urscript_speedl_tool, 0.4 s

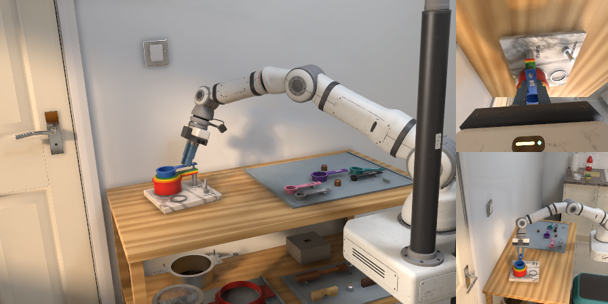R -166 460 1525, -37 90 -21, 48 -1 -88, 19. Base. Camera 571, -2 27 96, 100 6 0

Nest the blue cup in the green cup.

speedl(in_tool([0.013, 0.000, 0.028, 0.01, 0.01, -0.01]), a=5)
rq_move(183)
set_base([0.000, 0.000, 0.000])
